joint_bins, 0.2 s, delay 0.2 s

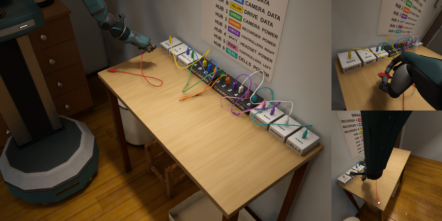R joints -59 58 101 -25 37, 353 553 79, -18 40 -90, 86 51 5, 2, tips 19 34 107, 20 57 108, 6 45 63. Torso joints 699. Base. Camera 1484 -60 897, -62 38 -68, 56 83 -5

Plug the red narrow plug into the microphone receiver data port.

127 130 113 145 101 0 128 126 129 127 130 130 128 128 128 128 128 128 128
